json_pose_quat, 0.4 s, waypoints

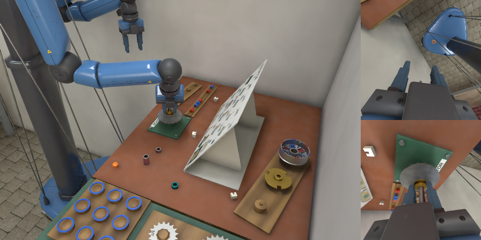R 435 -121 76, -5 39 -92, -99 -12 0, 27. L 251 180 175, 2 0 -100, -86 -50 -1, 49. Base. Camera 524 -982 704, -4 78 -62, 100 6 1
{"right": {"position": [0.435, -0.121, 0.076], "rotation": [0.132, -0.735, 0.649, 0.149], "gripper": 0.027}, "left": {"position": [0.251, 0.180, 0.175], "rotation": [0.003, -0.867, 0.499, -0.007], "gripper": 0.049}, "base": [0.000, 0.000, 0.000]}

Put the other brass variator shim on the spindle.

{"right": {"position": [0.435, -0.121, 0.074], "rotation": [0.131, -0.736, 0.646, 0.151], "gripper": 0.040}, "left": {"position": [0.251, 0.180, 0.176], "rotation": [0.004, -0.867, 0.499, -0.009], "gripper": 0.050}}
